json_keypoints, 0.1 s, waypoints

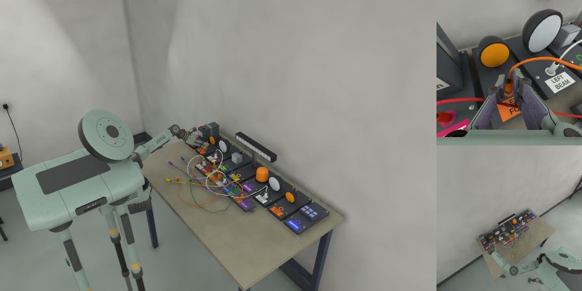R 876 363 63, 75 -36 -56, -44 -90 -1, 13. Base. Camera -176 -1238 1301, 49 68 -55, 80 -60 -1
{"arm": {"points": [786.4, 406.0, 130.9, 883.2, 378.0, 63.6, 868.7, 348.2, 63.3]}, "base": [0.0, 0.0, 0.000]}

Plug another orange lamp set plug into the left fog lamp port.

{"arm": {"points": [782.6, 409.9, 126.5, 875.5, 376.7, 57.4, 866.5, 358.3, 57.3]}, "base": [0.6, -0.3, -0.001]}
